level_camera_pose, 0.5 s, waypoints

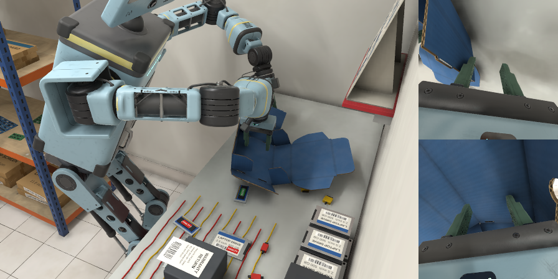R 164 749 1054, 5 99 10, -93 1 38, 65. L 238 708 1226, 24 86 -44, 39 33 86, 47. Base. Camera 806, 0 57 82, 100 1 0
R541687513505599510407501538065 L559677557524586456539533586047 B500500500

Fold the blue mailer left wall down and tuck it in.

R541687513504599510407500537065 L559682556524586456538533586047
